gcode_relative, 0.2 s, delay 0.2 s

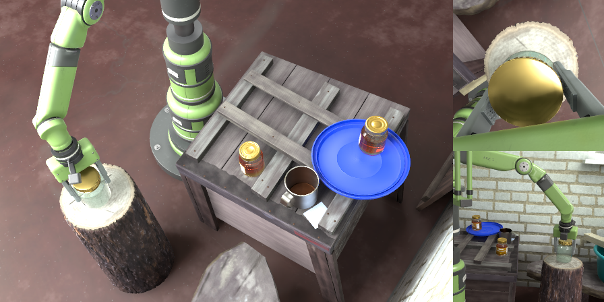R 491 -276 634, 24 14 -96, 50 -87 0, 77. Camera 1054 43 1756, -49 3 -87, 11 99 -3

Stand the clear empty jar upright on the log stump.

G91 G1 X0.1 Y-0.1 Z-4.5 A0.0 B0.0 C0.0 S67.0
